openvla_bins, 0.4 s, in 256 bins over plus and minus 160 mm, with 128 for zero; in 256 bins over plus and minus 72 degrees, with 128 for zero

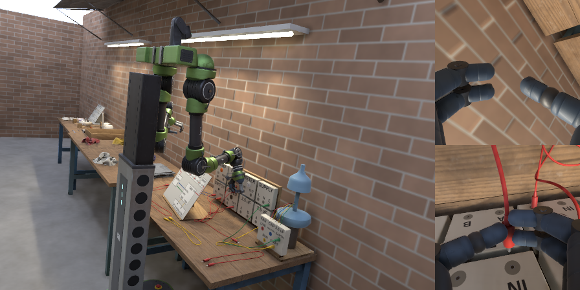R 106 287 1952, -13 92 38, -53 -39 75, 1, tips 0 -9 126, 12 9 130, -12 11 131. L -278 -91 2368, 55 65 52, -83 37 41, 24, tips 0 21 130, 12 -20 131, -12 -20 131. Base. Camera 808, 13 -97 -19

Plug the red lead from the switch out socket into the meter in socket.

135 128 133 129 128 126 0 128 127 130 128 130 129 128 130 129 128 128 128 128 128 128 48 128 128 128 128 128 128 128 128 128 128 128 128
